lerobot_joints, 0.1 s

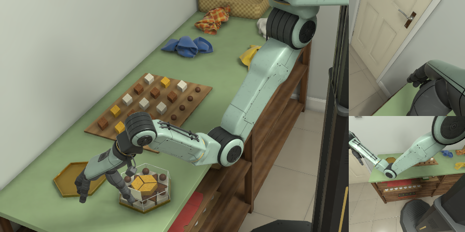R joints -45 37 97 -26 -105 32, 588 406 1027, 0 0 -100, 100 0 0, 115, tips 19 -13 148, 27 125 149, 5 126 150, -16 126 145. Torso joints 635. Base. Camera 184 1342 1996, 16 -80 -58, -99 -14 -8
{"j1.pos": -45.0, "j2.pos": 36.8, "j3.pos": 97.3, "j4.pos": -26.0, "j5.pos": -104.5, "j6.pos": 31.7, "grip.pos": 100, "thumb_x.pos": 19.4, "thumb_y.pos": -12.8, "thumb_z.pos": 147.5, "index_x.pos": 27.3, "index_y.pos": 125.1, "index_z.pos": 149.1, "middle_x.pos": 5.1, "middle_y.pos": 125.7, "middle_z.pos": 149.9, "ring_x.pos": -16.2, "ring_y.pos": 126.1, "ring_z.pos": 145.5, "t1.pos": 634.7, "forward.pos": 0.0, "left.pos": 0.0, "turn_left.pos": 0.0}

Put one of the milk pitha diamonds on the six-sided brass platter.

{"j1.pos": -45.1, "j2.pos": 36.7, "j3.pos": 97.3, "j4.pos": -26.1, "j5.pos": -104.5, "j6.pos": 31.7, "grip.pos": 100, "thumb_x.pos": 19.3, "thumb_y.pos": -12.8, "thumb_z.pos": 147.6, "index_x.pos": 27.3, "index_y.pos": 125.1, "index_z.pos": 149.1, "middle_x.pos": 5.1, "middle_y.pos": 125.7, "middle_z.pos": 149.9, "ring_x.pos": -16.3, "ring_y.pos": 126.1, "ring_z.pos": 145.5, "t1.pos": 634.7, "forward.pos": 2.5, "left.pos": -0.1, "turn_left.pos": -4.9}
